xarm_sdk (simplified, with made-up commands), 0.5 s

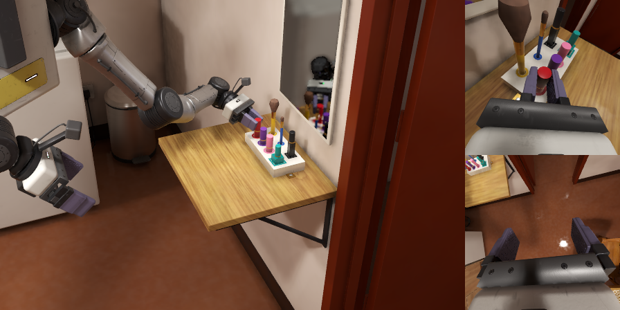R 505 -226 1319, 38 56 -74, 80 -59 -4, 94. L 371 669 920, 93 -9 -34, -10 -99 0, 21. Base. Camera 1188 -824 2016, -42 69 -58, 85 52 1
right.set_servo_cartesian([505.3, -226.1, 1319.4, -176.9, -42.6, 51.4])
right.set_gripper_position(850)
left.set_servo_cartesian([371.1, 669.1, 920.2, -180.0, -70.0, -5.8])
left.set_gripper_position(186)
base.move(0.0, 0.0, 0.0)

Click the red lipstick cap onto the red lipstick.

right.set_servo_cartesian([505.2, -226.1, 1319.2, -176.9, -42.6, 51.4])
left.set_servo_cartesian([370.7, 669.4, 910.6, -180.1, -70.2, -5.7])
left.set_gripper_position(538)
